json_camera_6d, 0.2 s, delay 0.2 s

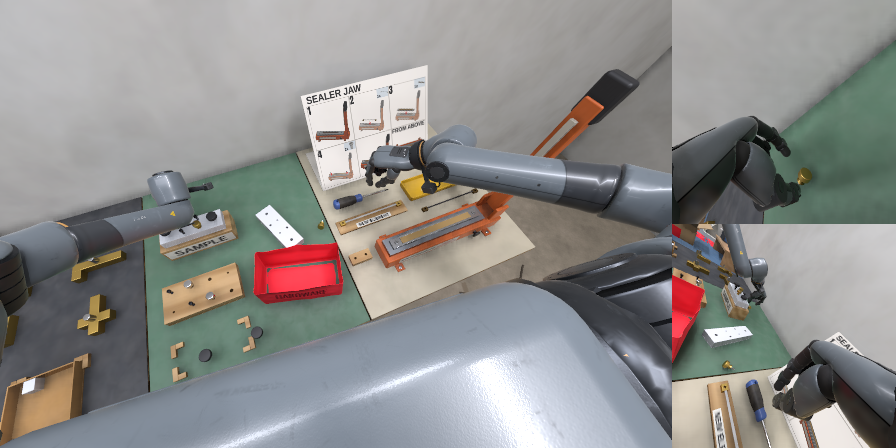R 106 -114 689, -17 40 90, -87 -48 5, 0, tips 17 37 124, 24 56 125, 6 44 75, -13 40 67. L -496 -58 797, -26 56 78, 62 72 -31, 23, tips 17 -19 123, 26 -73 125, 6 -44 75, -13 -41 67. Base. Camera 718, 0 -50 -87
{"right": {"position": [0.106, -0.114, 0.689], "rotation": [-0.453, 0.777, -0.437, -0.875, -0.482, 0.049], "gripper": 0.000, "thumb": [0.017, 0.037, 0.124], "index": [0.024, 0.056, 0.125], "middle": [0.006, 0.044, 0.075], "ring": [-0.013, 0.040, 0.067]}, "left": {"position": [-0.496, -0.058, 0.797], "rotation": [0.740, -0.407, 0.536, 0.621, 0.718, -0.313], "gripper": 0.023, "thumb": [0.017, -0.019, 0.123], "index": [0.026, -0.073, 0.125], "middle": [0.006, -0.044, 0.075], "ring": [-0.013, -0.041, 0.067]}, "base": [0.000, 0.000, 0.000]}

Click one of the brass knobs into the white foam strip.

{"right": {"position": [0.106, -0.114, 0.689], "rotation": [-0.453, 0.777, -0.437, -0.875, -0.482, 0.048], "gripper": 0.000, "thumb": [0.017, 0.037, 0.124], "index": [0.024, 0.056, 0.125], "middle": [0.006, 0.044, 0.075], "ring": [-0.013, 0.040, 0.067]}, "left": {"position": [-0.497, -0.057, 0.799], "rotation": [0.741, -0.406, 0.535, 0.620, 0.721, -0.311], "gripper": 0.023, "thumb": [0.017, -0.018, 0.123], "index": [0.026, -0.073, 0.125], "middle": [0.006, -0.044, 0.075], "ring": [-0.013, -0.040, 0.067]}, "base": [0.000, 0.000, 0.000]}
